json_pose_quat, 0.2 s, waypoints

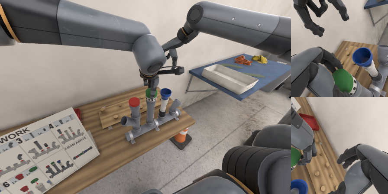R 548 -277 396, -1 0 -100, 73 69 -1, 70, tips 17 3 123, 28 90 125, 6 90 125, -13 40 67. L 465 -180 325, -1 0 -100, -93 36 1, 53, tips 15 -11 123, 27 -79 124, 6 -81 124, -13 -42 57. Base. Head -19 41. Camera 130 -28 613, 71 -25 -66, -33 -94 0
{"right": {"position": [0.548, -0.277, 0.396], "rotation": [0.003, -0.397, -0.918, 0.002], "gripper": 0.070, "thumb": [0.017, 0.003, 0.123], "index": [0.028, 0.090, 0.125], "middle": [0.006, 0.090, 0.125], "ring": [-0.013, 0.040, 0.067]}, "left": {"position": [0.465, -0.180, 0.325], "rotation": [0.006, 0.568, -0.823, -0.004], "gripper": 0.053, "thumb": [0.015, -0.011, 0.123], "index": [0.027, -0.079, 0.124], "middle": [0.006, -0.081, 0.124], "ring": [-0.013, -0.042, 0.057]}, "base": [0.000, 0.000, 0.000], "head": [-0.338, 0.723]}

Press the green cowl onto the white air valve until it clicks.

{"right": {"middle": [0.006, 0.091, 0.125], "ring": [-0.013, 0.040, 0.066]}, "left": {"position": [0.465, -0.178, 0.346], "rotation": [0.006, 0.567, -0.823, -0.004], "gripper": 0.074, "thumb": [0.016, 0.000, 0.123], "index": [0.028, -0.095, 0.124], "middle": [0.006, -0.096, 0.124], "ring": [-0.013, -0.041, 0.062]}}
